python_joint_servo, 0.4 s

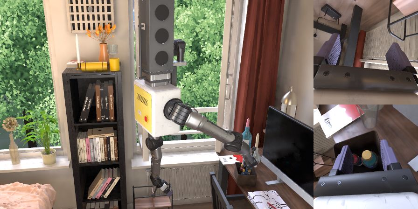R joints 60 16 -121 38 -131 -24 41, 675 -137 896, 59 63 -50, 73 -69 -1, 56. L joints 7 -10 108 20 65 -33 -160, 190 223 567, 56 5 -83, -16 99 -4, 94. Torso joints 710. Base. Camera -699 -1491 1973, 40 85 -33, 90 -43 0
right.servo_j([1.055, 0.285, -2.118, 0.666, -2.290, -0.417, 0.710])
right.gripper.move(0.056)
left.servo_j([0.125, -0.182, 1.878, 0.342, 1.136, -0.573, -2.799])
left.gripper.move(0.094)
torso.move(0.710)
base.move(0.000, 0.000, 0.000)

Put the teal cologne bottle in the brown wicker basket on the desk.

right.servo_j([1.133, 0.581, -1.942, 1.160, -2.229, -0.197, 0.459])
right.gripper.move(0.089)
left.servo_j([0.126, -0.183, 1.877, 0.344, 1.135, -0.573, -2.797])
